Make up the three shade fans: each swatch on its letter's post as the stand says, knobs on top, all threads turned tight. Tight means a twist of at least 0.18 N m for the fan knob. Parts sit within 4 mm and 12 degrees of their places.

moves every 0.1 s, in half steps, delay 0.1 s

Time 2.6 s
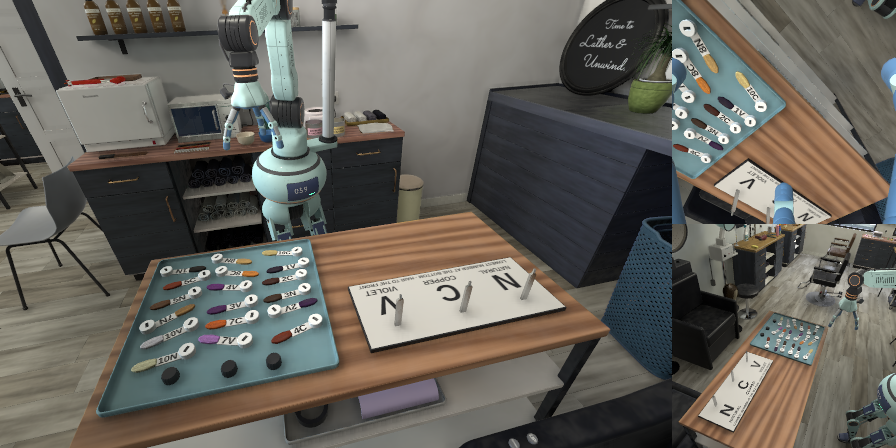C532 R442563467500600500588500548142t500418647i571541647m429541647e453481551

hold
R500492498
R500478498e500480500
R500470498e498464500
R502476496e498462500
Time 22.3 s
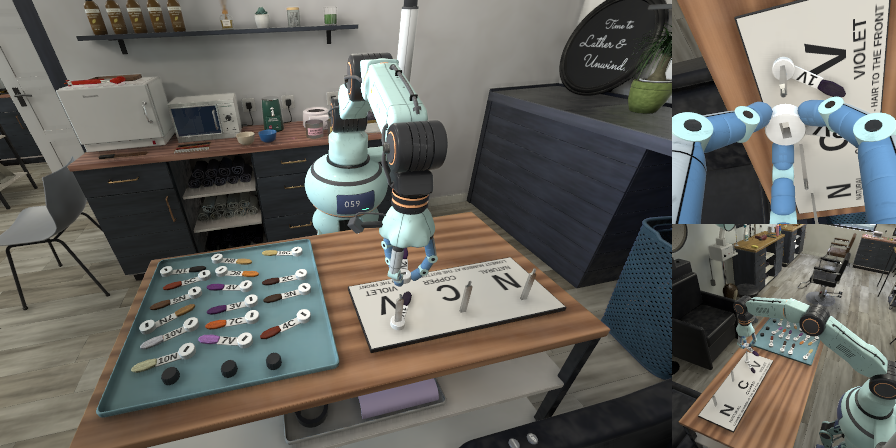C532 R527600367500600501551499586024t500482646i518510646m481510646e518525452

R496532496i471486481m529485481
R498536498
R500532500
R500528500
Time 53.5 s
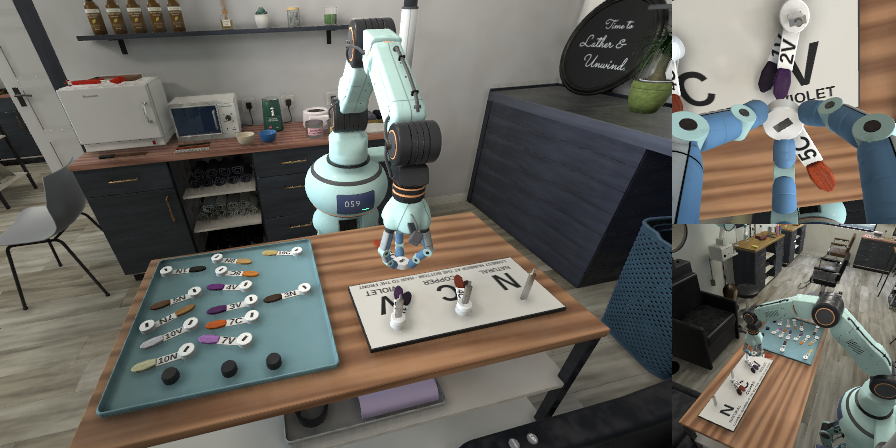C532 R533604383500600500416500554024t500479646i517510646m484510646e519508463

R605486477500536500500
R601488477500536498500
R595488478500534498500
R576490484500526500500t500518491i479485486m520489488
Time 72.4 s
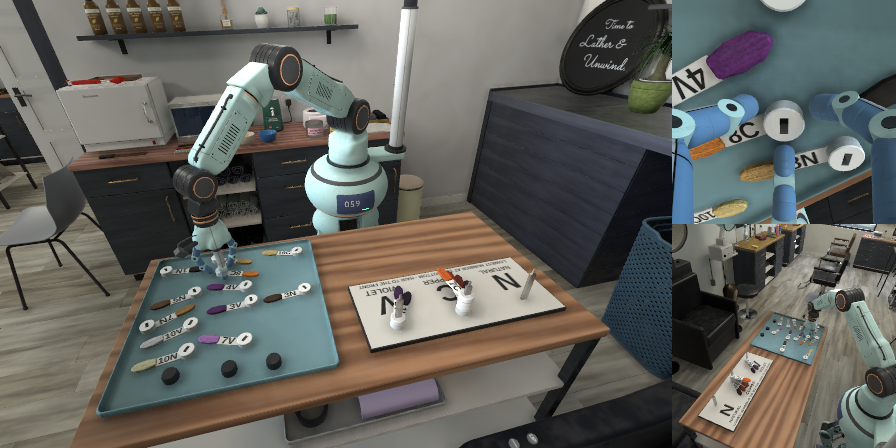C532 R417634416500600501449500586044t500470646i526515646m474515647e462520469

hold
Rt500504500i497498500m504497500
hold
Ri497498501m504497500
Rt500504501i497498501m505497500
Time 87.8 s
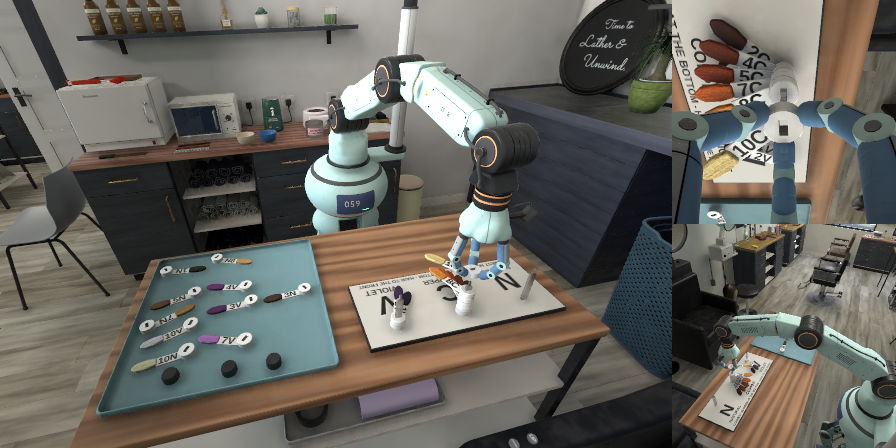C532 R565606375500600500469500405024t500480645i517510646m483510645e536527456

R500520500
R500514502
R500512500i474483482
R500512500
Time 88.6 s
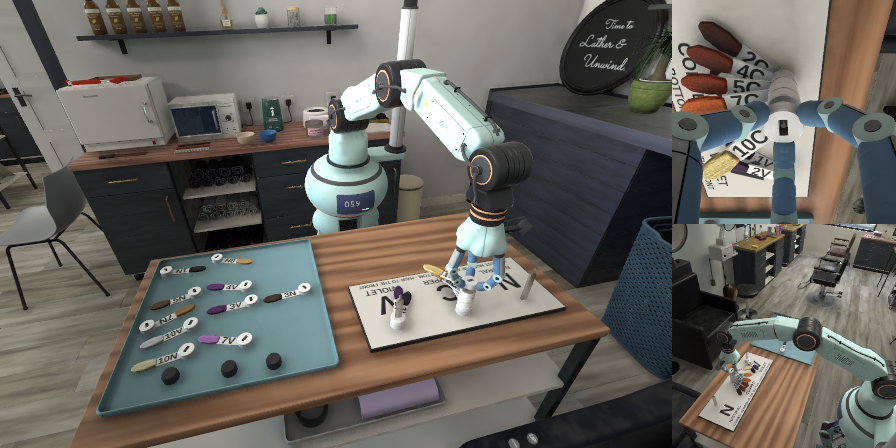C532 R565613375500600500469500405024t500480645i517510646m483510645e537529455

R500516500
hold
R500502500
hold
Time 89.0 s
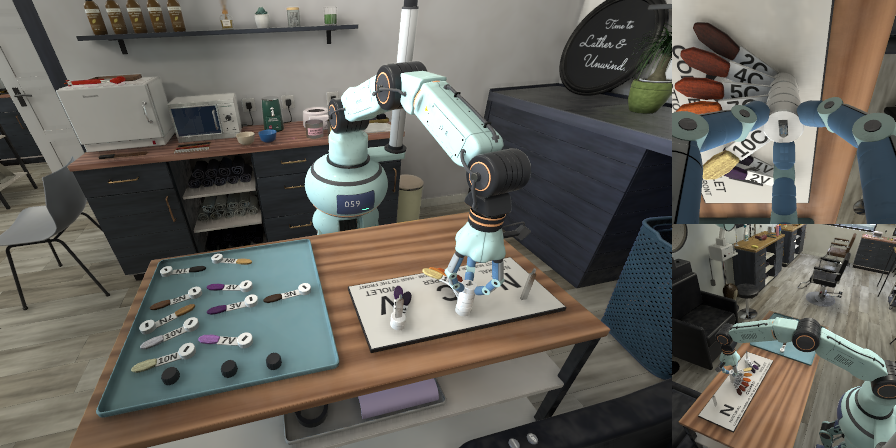C532 R565616375500600500469500405024t500480645i517510646m483510645e537531454

hold
R500500500t500516492i480486487m520488488
R500498500t500506498i493495497m507496497
Rt500499500i501500500m499500500
R500496500t500497500i502502500m497502500
R496480502t500495500i504502500m496502500
R486464502t500494500i506504500m495503500
R461456508500506500500t500496500
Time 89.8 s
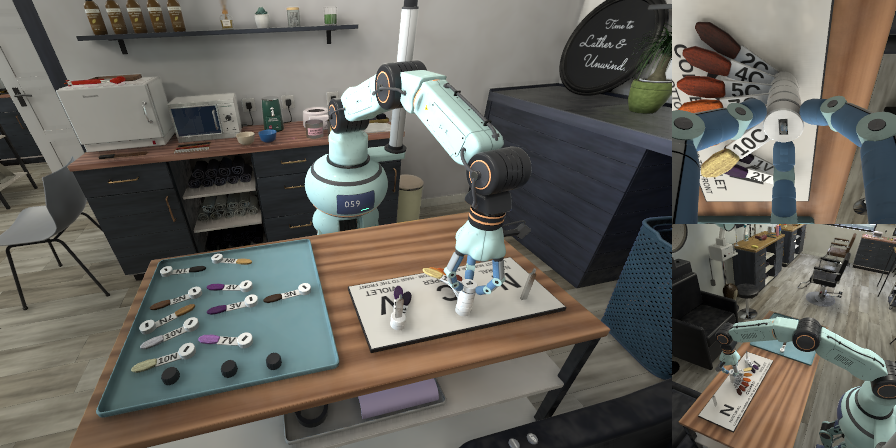C532 R565614375500600500469500405031t500476646i520511646m480512646e537530455

R434456515500510500500
R411472519500514500500i501501500
R397488523502516500500
R391498522502516500500t500500501
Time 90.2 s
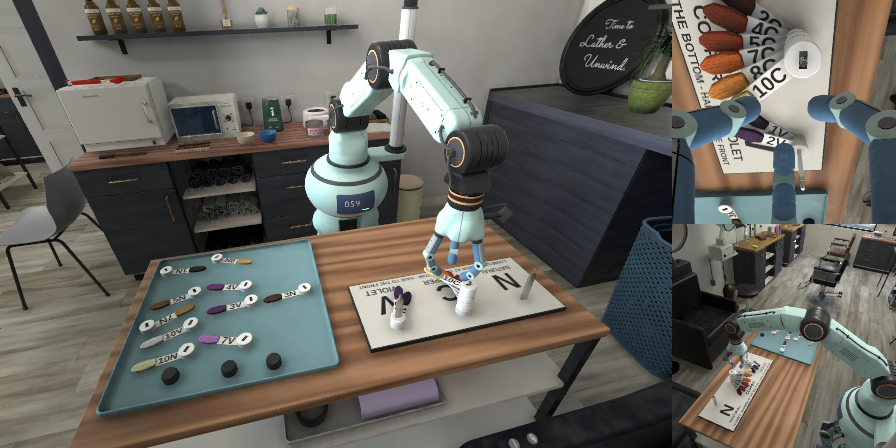C532 R552606378500600500463500407040t500472646i525514646m476514646e530518459

R393502523500516502500m500500501
R393506523500516502500
R393508523500516500500
R395510523502516500500
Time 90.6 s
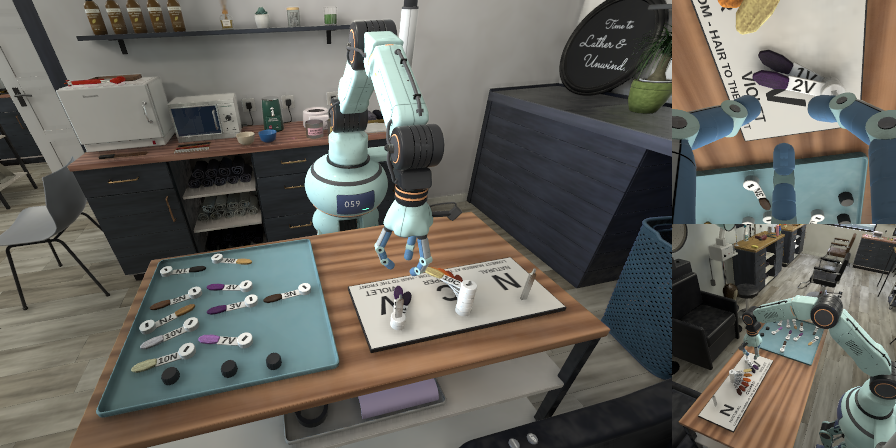C532 R528606383500600500452500412041t500472647i525514646m475514647e518509463

R393512523502516502500
R395514523500516502500
R395514523500516500500
R395516523500516500500
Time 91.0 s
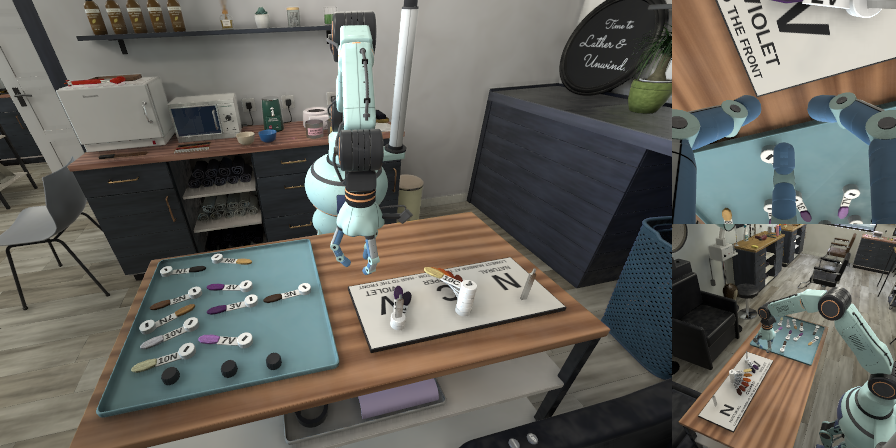C532 R505609389500600500442500419040t500472647i525514646m476514647e508505465

R393516521500516502500
R395516521500514502500
R397516523500514502500
R393516525502516500500
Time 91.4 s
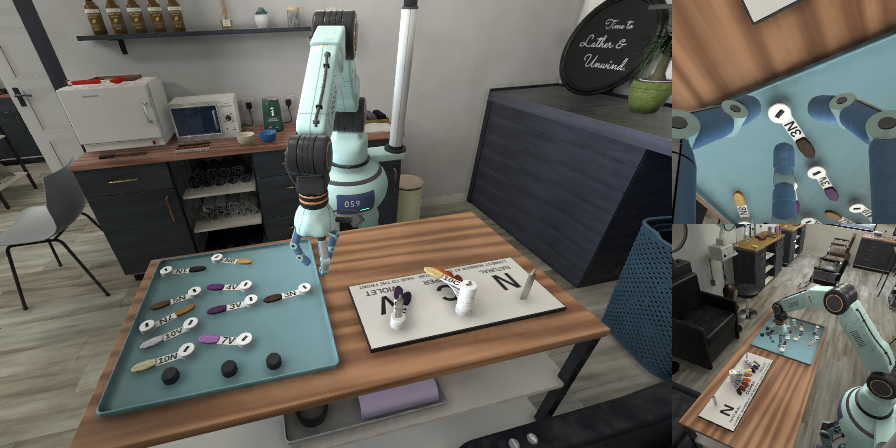C532 R482612394500600500433500426040t500472647i525514646m476514647e498504466

R393516523502516500500
R393516521500516502500
R397516521500516502500
R395516523500516502500
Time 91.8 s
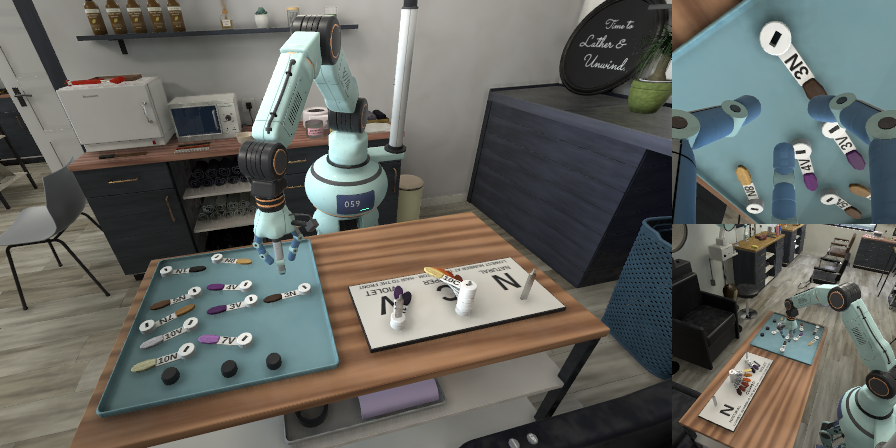C532 R459616399500600500424501434040t500472647i525514646m476514647e486506467

R393516523500516500500
R393516523500516500500
R397516523500516502500
R395516523500516502500
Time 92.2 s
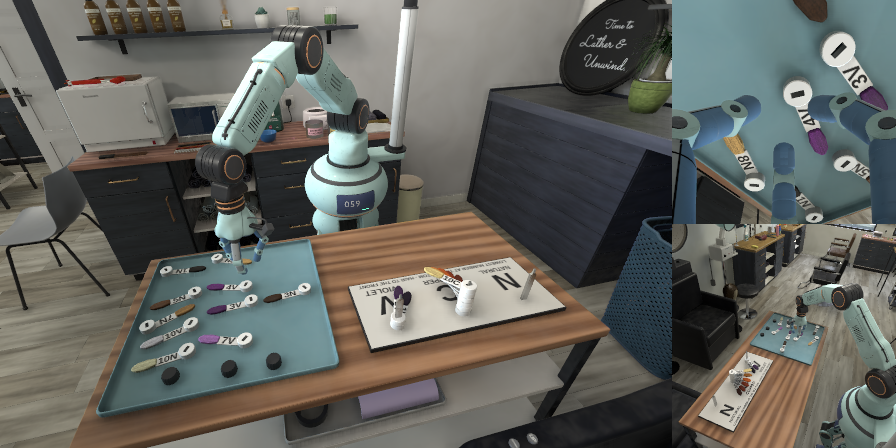C532 R436619404501600500417501444040t500472647i525514646m476514647e474511468

R395516521500516502500
R395516521500516502500
R395516523500516500500
R397516523500514500500
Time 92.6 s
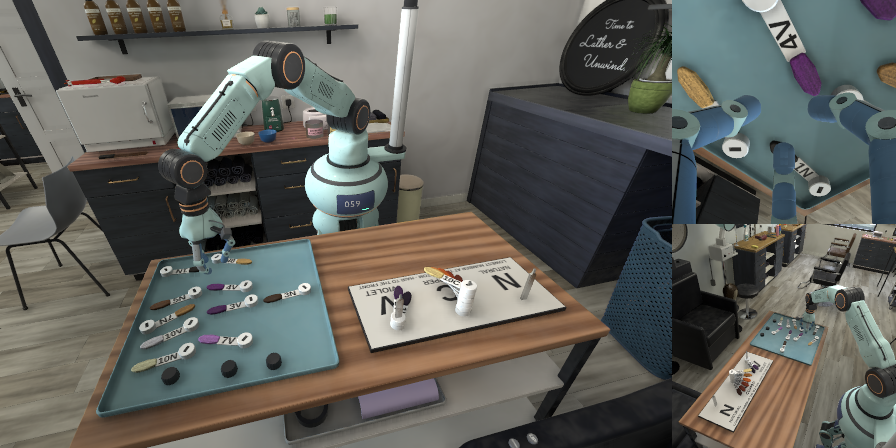C532 R413623409500600500411500455040t500472647i525514646m476514647e462520469

R395516521500514502500
R397516521500516502500
R407514520500514502500
R424512516500512502500
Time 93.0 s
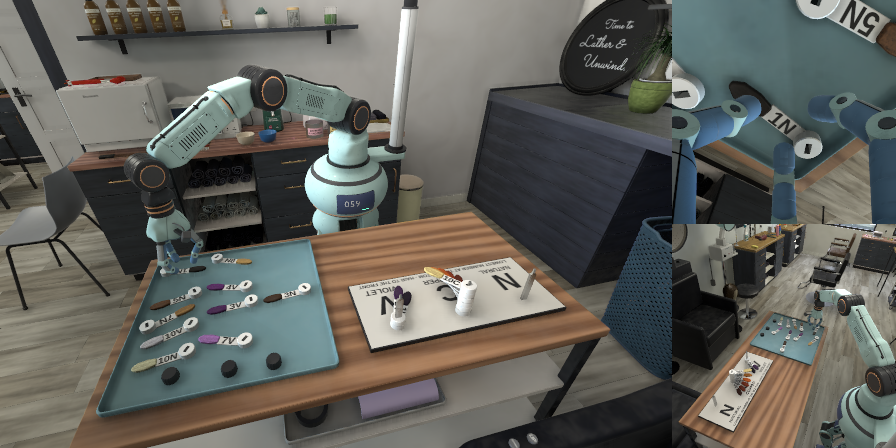C532 R391626415501600500406501465040t500472647i525514646m476514647e449533471

R447508510500508502500
R473504505
hold
R500500500500500500500
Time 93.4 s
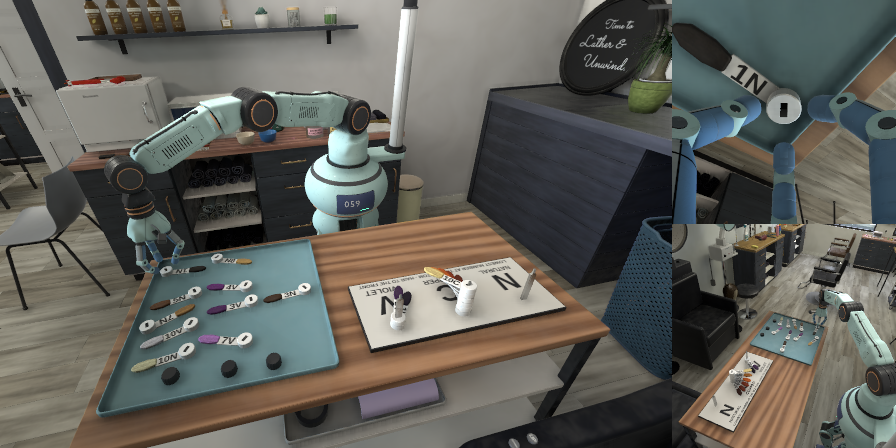C532 R378628417500600500404500471040t500472647i525514646m476514647e442545473

hold
hold
R502510500
R502518500
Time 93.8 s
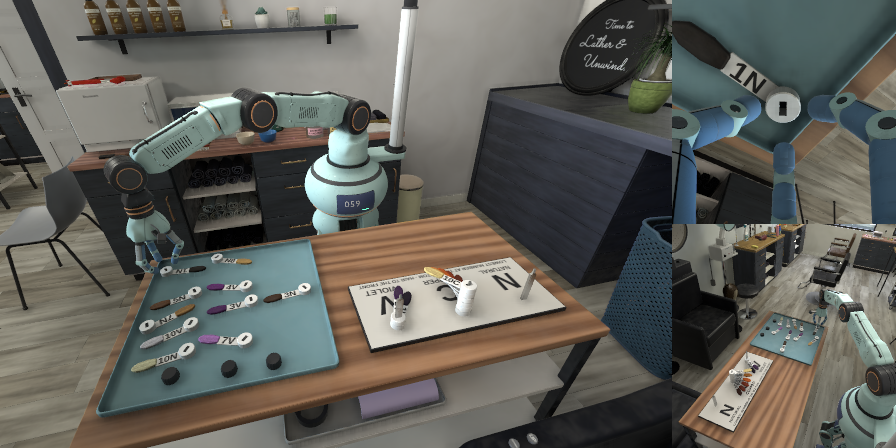C532 R378628418500600500404500471040t500472647i525514646m476514647e442545473

R502524500
R500524500
R500518500
R500510498
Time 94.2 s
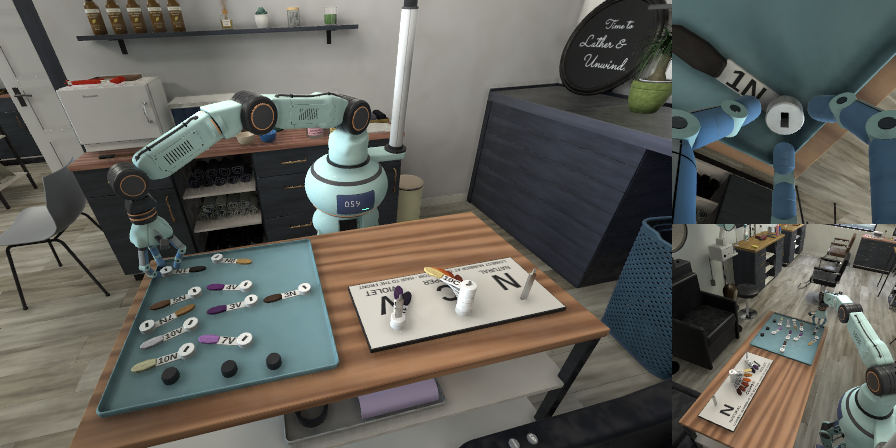C532 R379633418500600501404500471040t500472647i525514646m476514647e442547473

R500506500
hold
Rt500499500
hold
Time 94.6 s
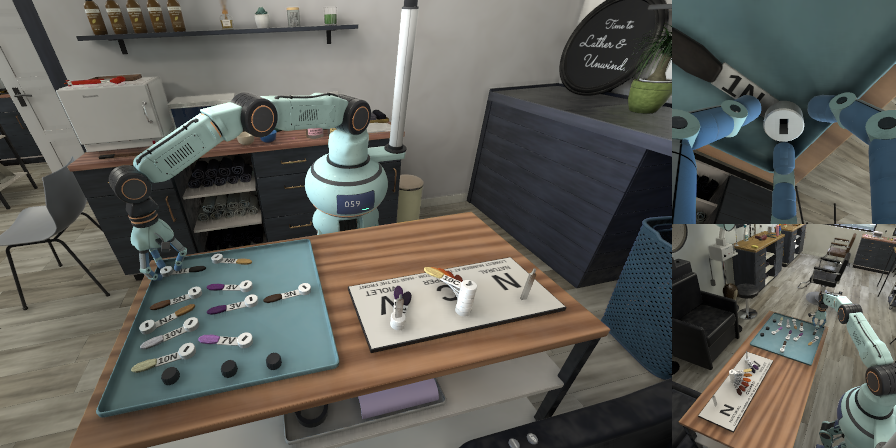C532 R379634418500600500404500471041t500472647i525514646m476514647e442548473

Rt500505500i496497500m505497500
hold
Rt500505500m505497500
Rt500505500i496498500m505497500
Rt500505500i496498500m501499499
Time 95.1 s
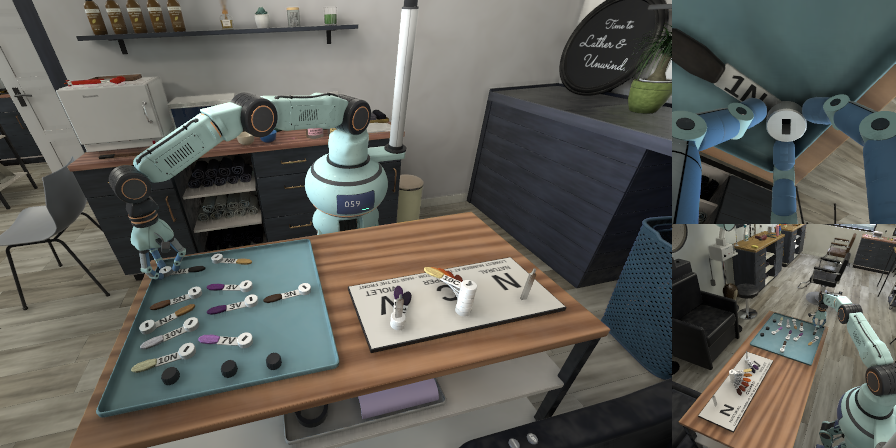C532 R379634418500600500404500471031t500477647i521512646m480512647e441548473

Rt500505500i498499500
Rt500501500m503499499
Rt500508496i488493494m514492494
Rt500517491i478487487m525486486
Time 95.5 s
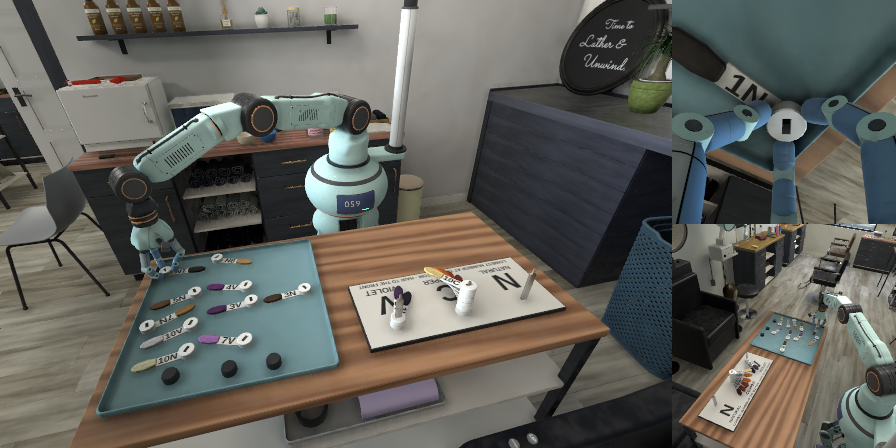C532 R379634418500600500404500471028t500480647i520512647m480512647e441548473

Rt500523487i470483480m531482479
R500496500i471484481m529483480
R500478500
R502460498
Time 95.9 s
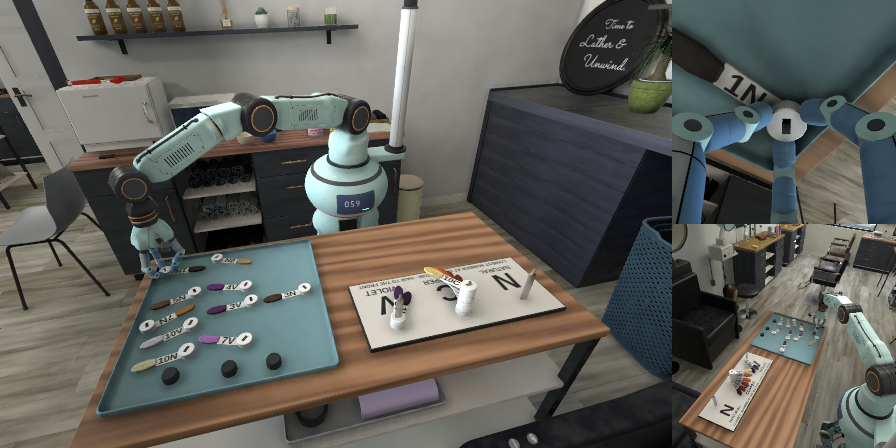C532 R379633418500600500404500471024t500482646i519511646m483510646e442548473

R519448496500498500500
R539448492500494500500
R568456485500490500500
R592470482500486500500
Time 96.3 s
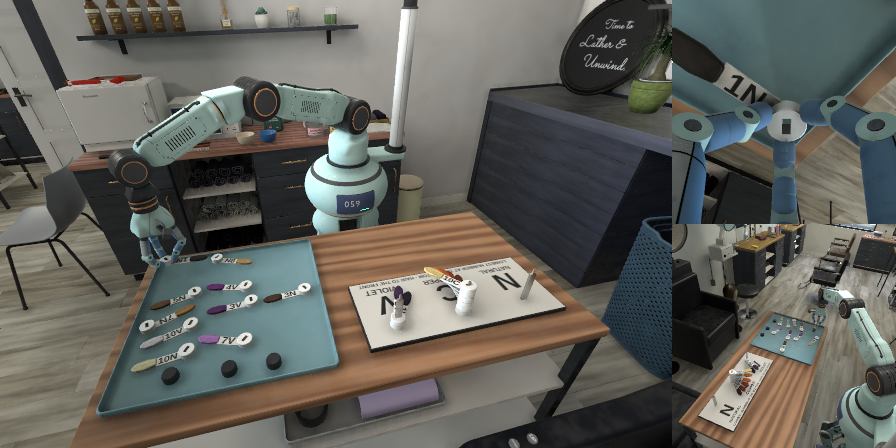C532 R384623416500600500405500468024t500482646i519511646m483510646e445538473

R607478479500484500500
R607484481500484498500
R607486479500484498500
R607488479500486500500
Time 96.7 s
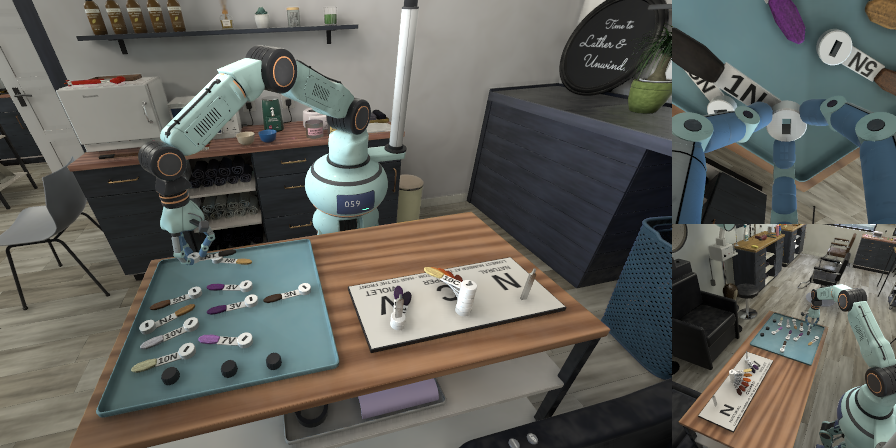C532 R407618412500600500409500457024t500482646i519511646m483510646e458521471

R609486478500484500500
R607486479500484498500
R607486479500484498500
R605488479502486498500
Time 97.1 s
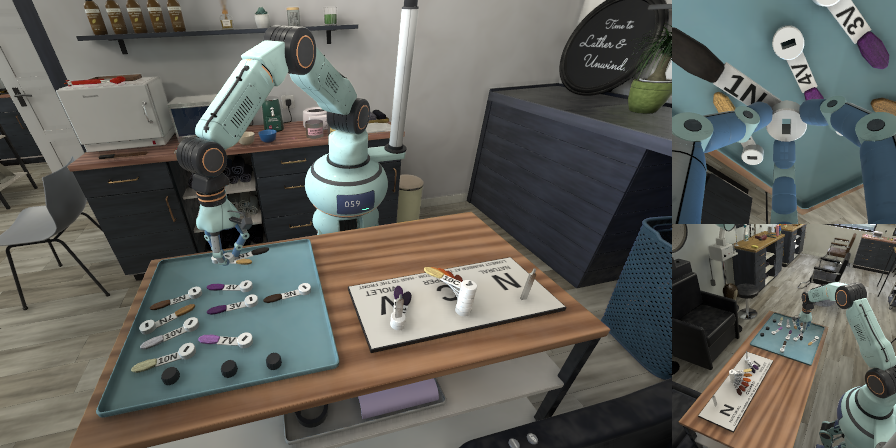C532 R431616407500600500415499447024t500482646i519511646m483510646e471511470

R607488479502484498500
R607486479500484498500
R607486479498484500500
R609486480500484500500
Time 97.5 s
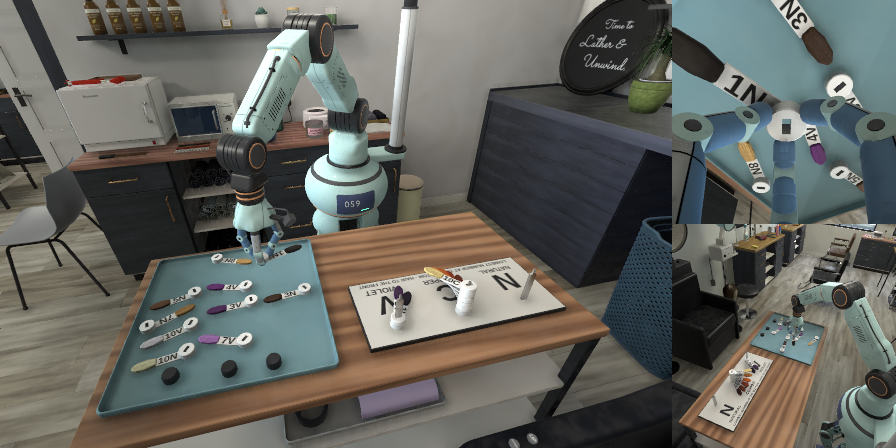C532 R453613402500600500422500438024t500482646i519511646m483510646e483505469

R609486480500484498500
R605488479500486498500
R605488479500486498500
R605488479500484498500
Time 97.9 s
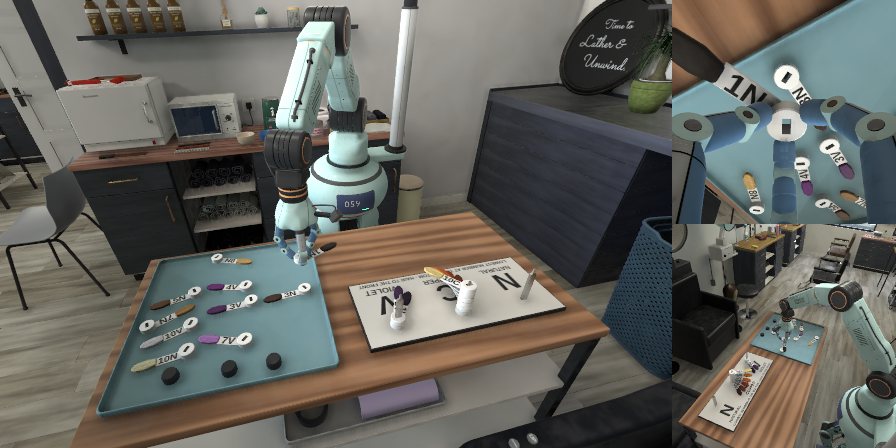C532 R477610397500600500430500429024t500482646i519511646m483510646e494502469

R607486479500484500500
R605486479500484500500
R605486477500484498500
R605488479500484498500
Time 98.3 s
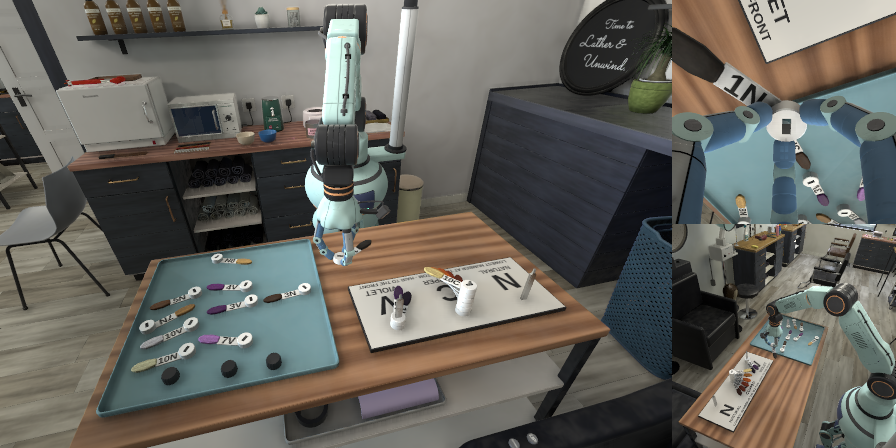C532 R500607392499600500439500421024t500482646i519511646m483510646e505502468

R605488479500484498500
R607488479500486500500
R607488477500486500500
R605488479500484498500
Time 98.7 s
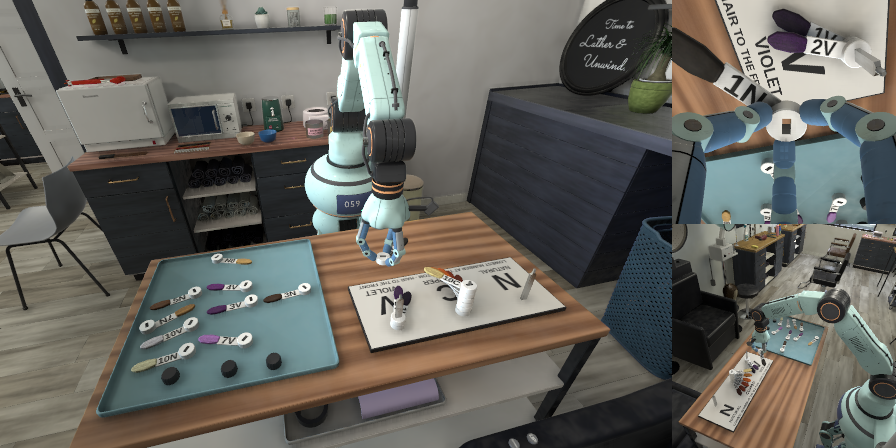C532 R524604387499600500448500414024t500482646i519511646m483510646e515504466

R605488479500484498500
R605486479498484498500
R607486479498484500500
R607488479500484500500
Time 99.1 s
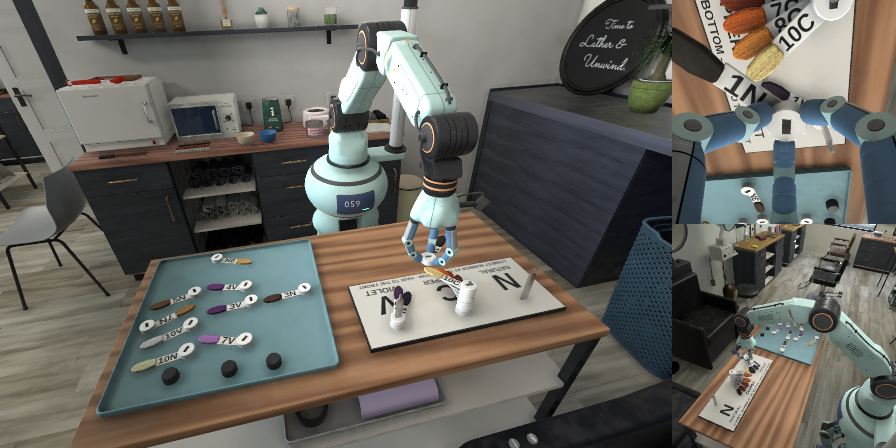C532 R547601382500600500459500409024t500482646i519511646m483510646e526510463

R601490479500486498500
R597490480500486498500
R574490486500490500500
R553494490500492500500
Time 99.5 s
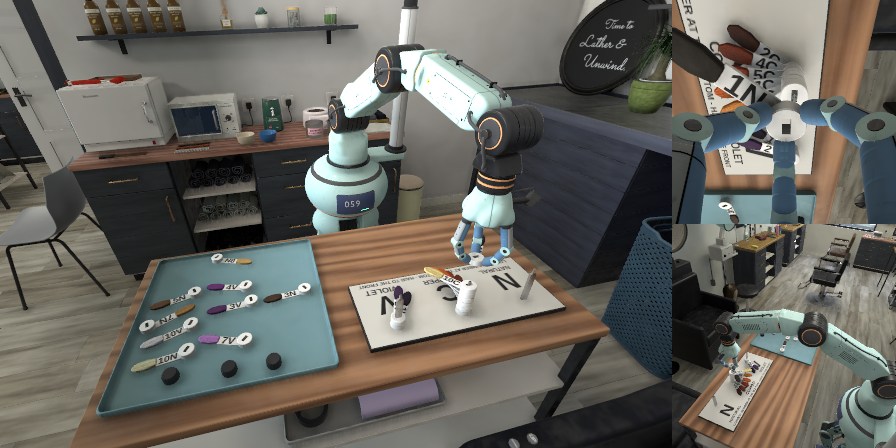C532 R568599378500600501469501405024t500482646i519511646m483510646e537522458

R527498495
hold
R500498500
hold
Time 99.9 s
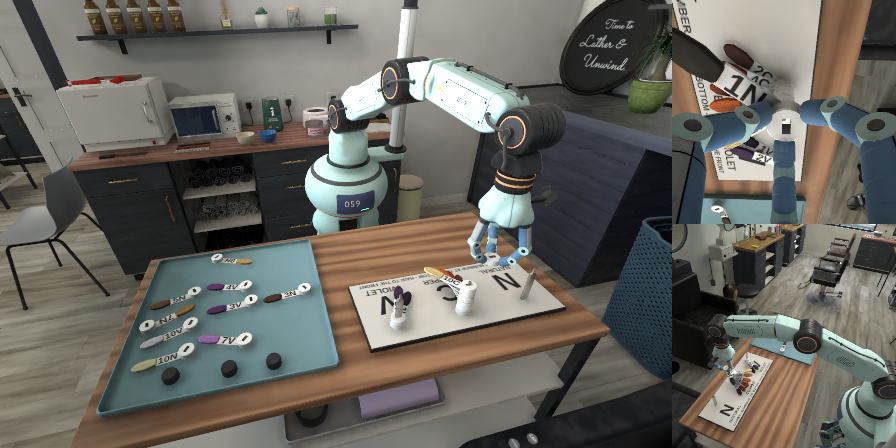C532 R573598377500600501472501404024t500482646i519511646m483510646e541528457

hold
B500504500
Ri471485481m528484481 B500510500
B499518500
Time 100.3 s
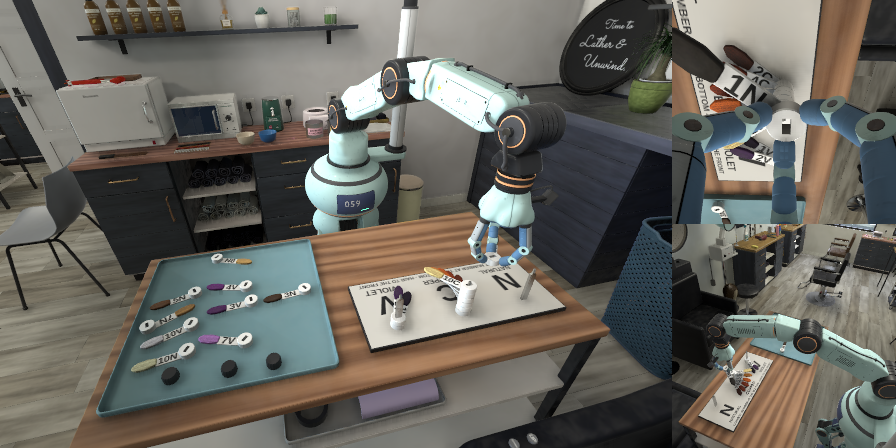C532 R574598377500600501472501404024t500482646i519511646m483510646e541528457

B499524500
B500529500
B500532500
B499533500
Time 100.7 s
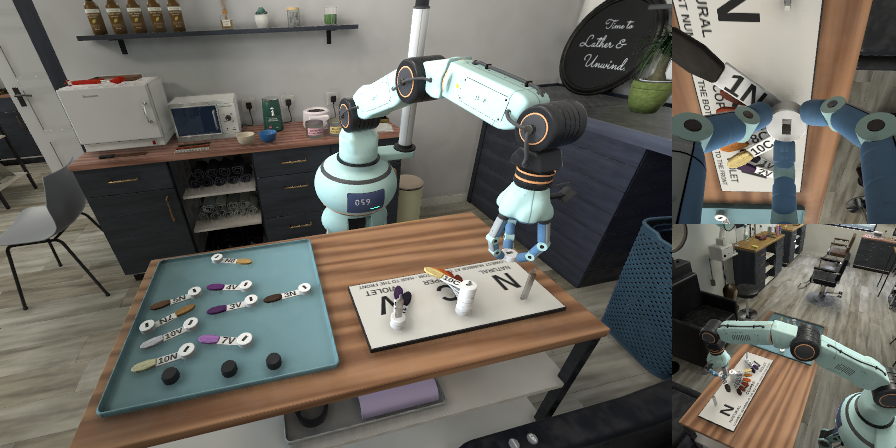C532 R585598380500600501472500404024t500482646i519511646m483510646e551528459

B499532500
B500529500
B500525500
B500520499
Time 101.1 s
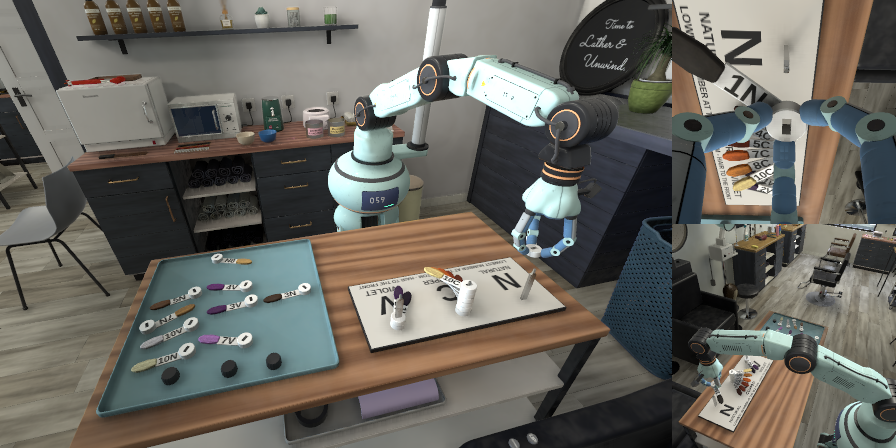C532 R598598383500600500472500404024t500482646i519511646m483510646e564528462

B500513499
hold
hold
hold
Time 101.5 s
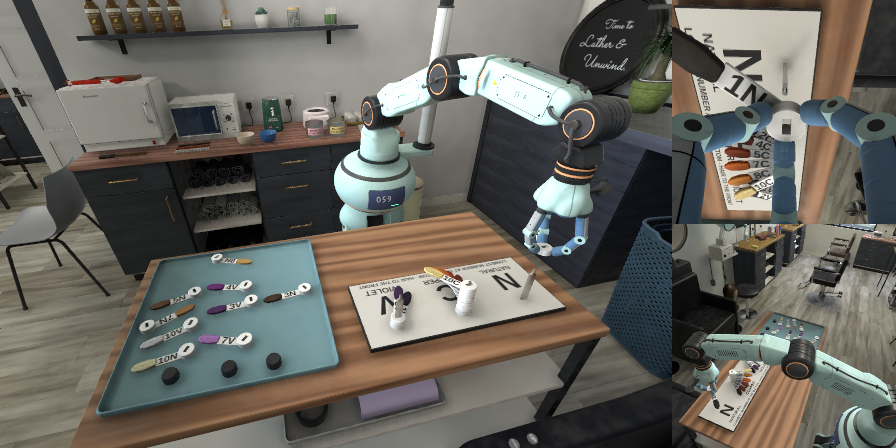C532 R603598384500600500472500404024t500482646i519511646m483510646e570528464

hold
hold
hold
hold
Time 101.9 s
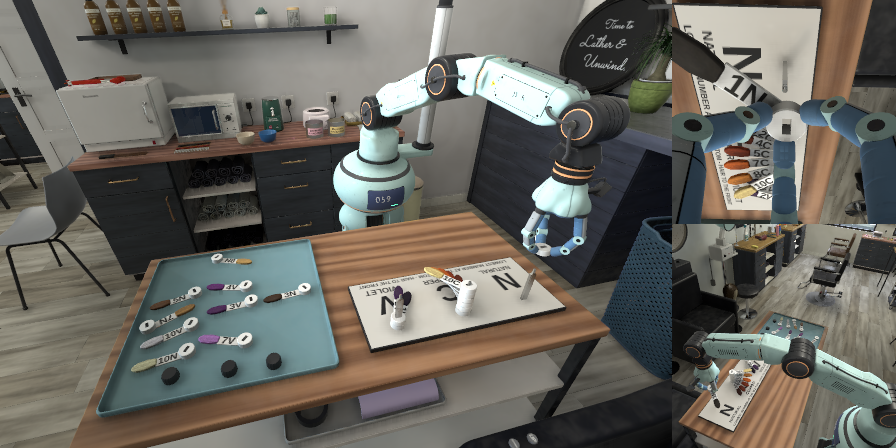C532 R602598384500600501472500404024t500482646i519511646m483510646e570528463

hold
R500518502
R502536504
R502542502
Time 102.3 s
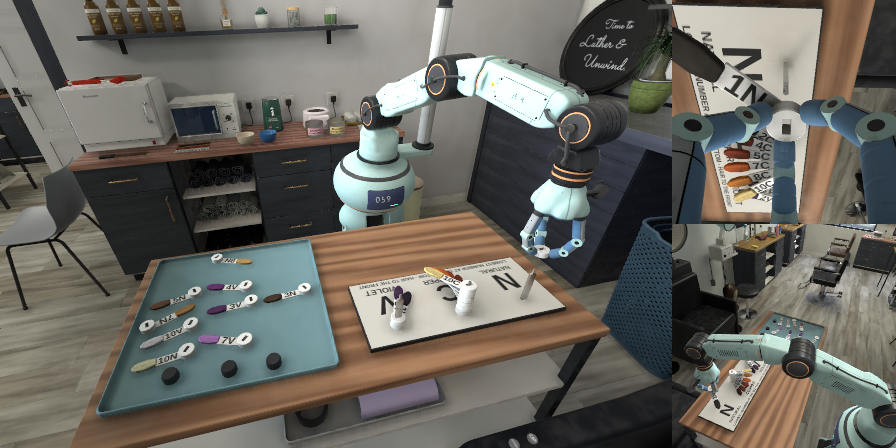C532 R602601384500600501472501404024t500482646i519511646m483510646e570528463

R500538500
R500532500
R500526500
R500518500
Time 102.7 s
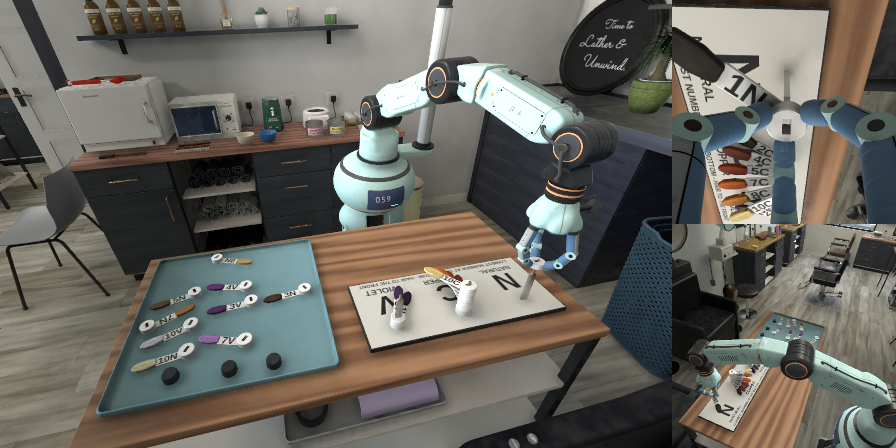C532 R603608384500600501472501404024t500482646i519511646m483510646e570530463

R500512500
R500512500
R500514500
R500514500
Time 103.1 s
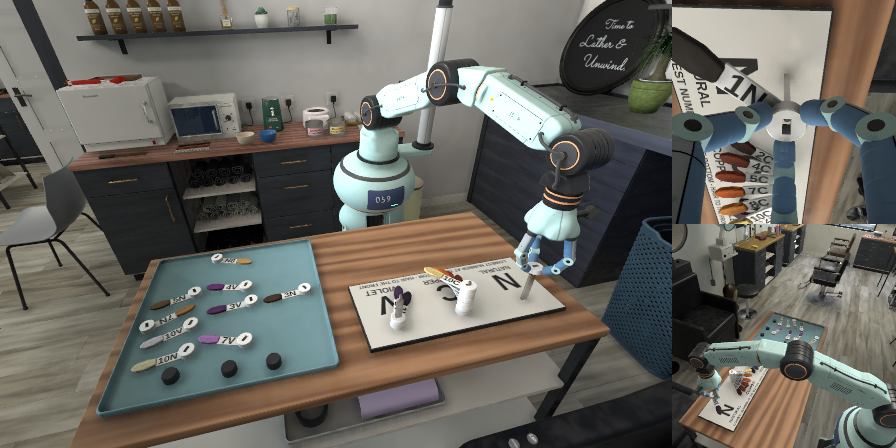C532 R603611384500600501472501404024t500482646i519511646m483510646e570531462

R500518500
R500526500
R500536500
R500540500
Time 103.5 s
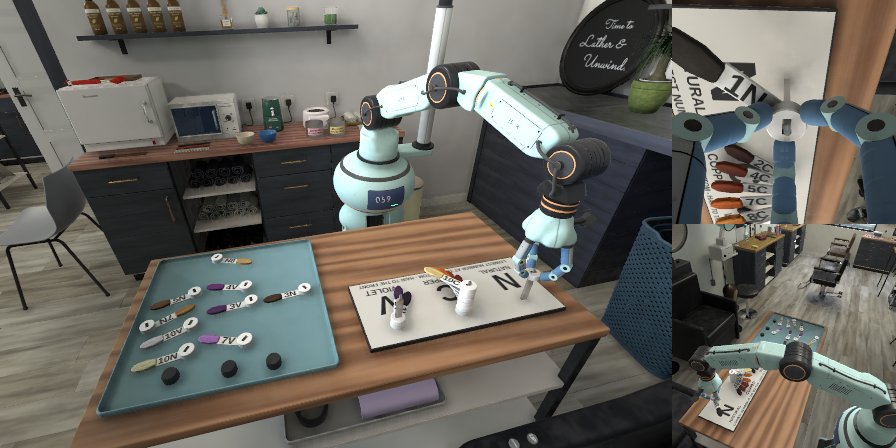C532 R603616384500600501472501404024t500482646i519511646m483510646e571533462

R500540500
R500540502
R500540502
R500540500
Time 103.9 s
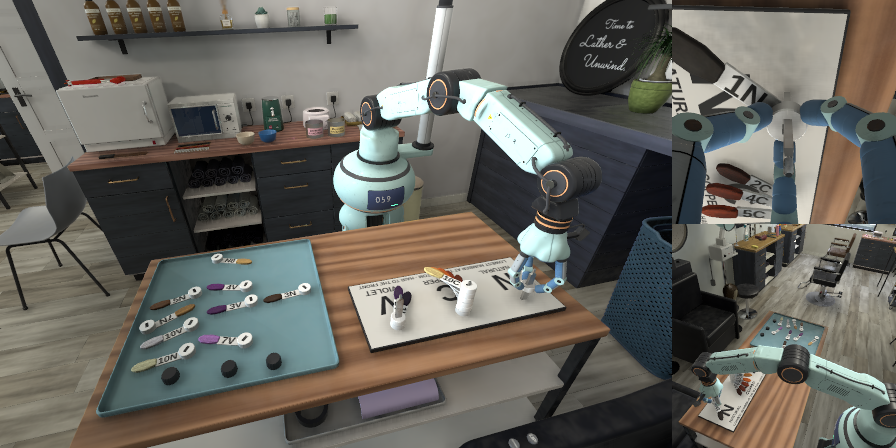C532 R603625384500600501472500404024t500482646i519511646m483511646e571536461

R500538500
R500528502
R500514502
Ri471484480m529485481
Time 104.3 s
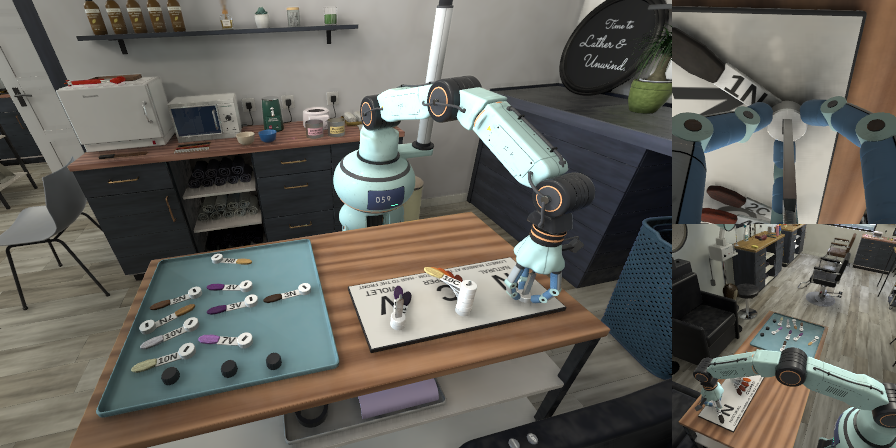C532 R603632384500600500472500404024t500482646i519511646m483511646e572540460

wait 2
Rt500511495i484491492m515491492
R500498500t500499500i499500500m500499500
Rt500498500i502501500m498501500
R500496500t500496500i503502500m497502500
R500480500t500493500i505503500m494503500
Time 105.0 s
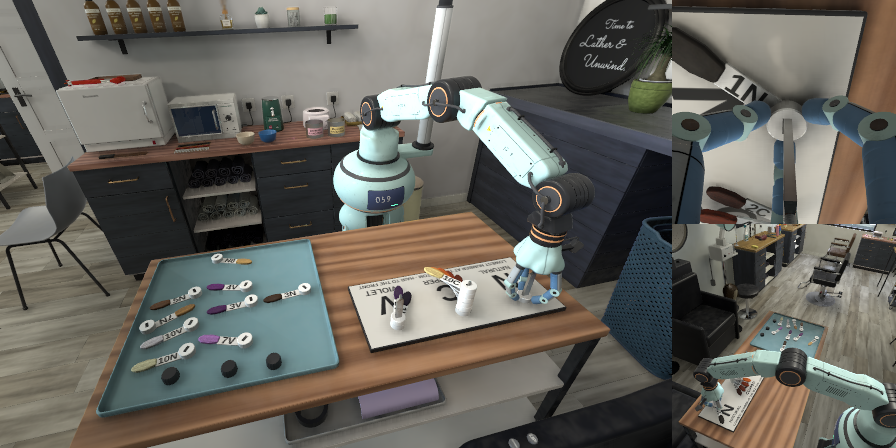C532 R603632384500600501472500404029t500480646i521512646m481512647e572540460

R500458500500496500500t500492501i506503500m494503500
R500432500500488500500i503501500m496502500
R496412500500480500500
R476408501500474500500i499499500
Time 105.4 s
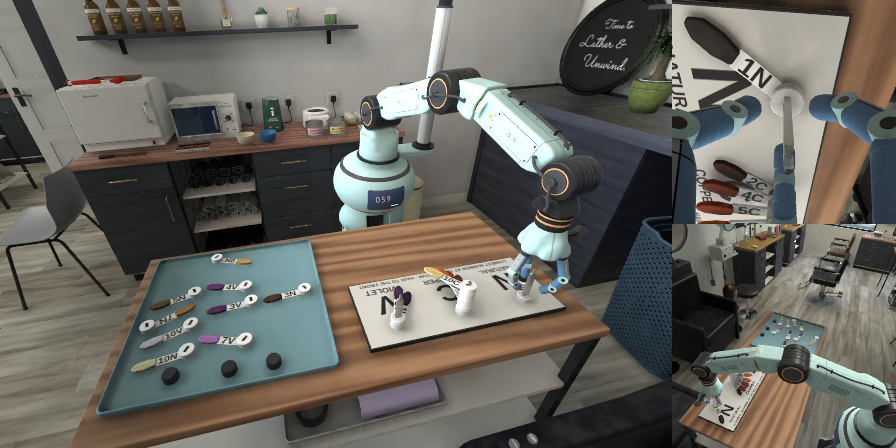C532 R603621384500600500477500403042t500472647i526515646m475515647e571536461

R451416505500470500500
R421444506500470500500
R401472507502470500500
R390492508502470500500m500499500
